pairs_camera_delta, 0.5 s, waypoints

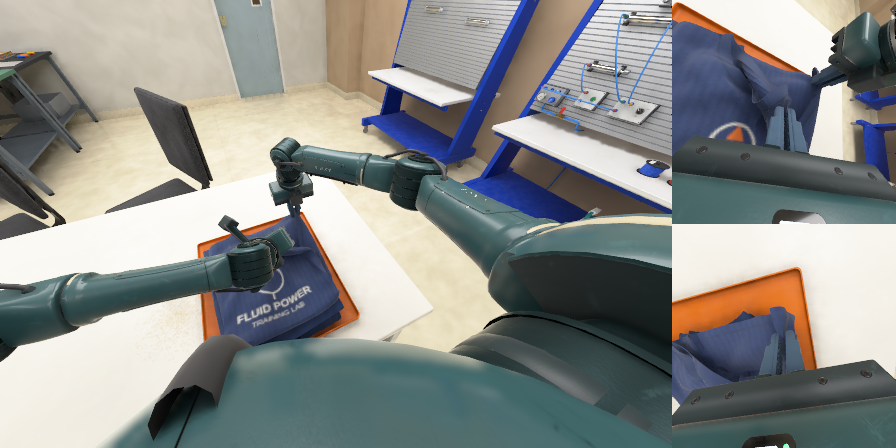R -127 -36 690, -6 61 79, 90 -31 30, 7. L -157 45 562, -11 -10 99, 84 -53 4, 4. Base. Camera 580, 0 -69 -72

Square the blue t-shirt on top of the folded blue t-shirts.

R: position x=-5 y=+0 z=-4 rotation rx=+0.0 ry=+0.4 rz=-0.3 grip=+1 | L: grip=-3
